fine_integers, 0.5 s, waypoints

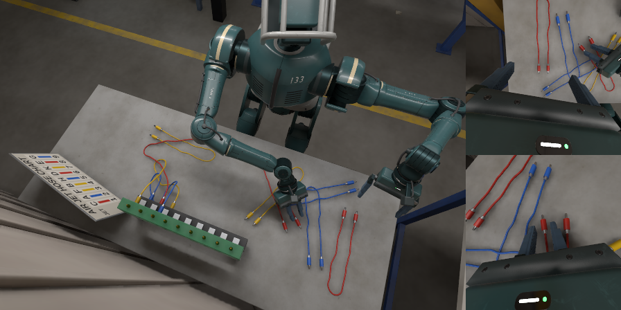R 454 216 847, 46 50 -74, 73 -68 0, 28. L 376 427 1038, 35 -5 -93, -19 -98 -1, 110. Base. Camera 744 116 1935, -36 -18 -91, -37 93 -3
45382,21646,84653,-24612,-10659,-9589,2791,37563,42672,103763,30551,-2904,5647,11000,0,0,0

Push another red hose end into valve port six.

46548,23106,81572,-24811,-10498,-9681,2791,37543,42684,103752,30551,-2906,5646,11000,14,-1,2
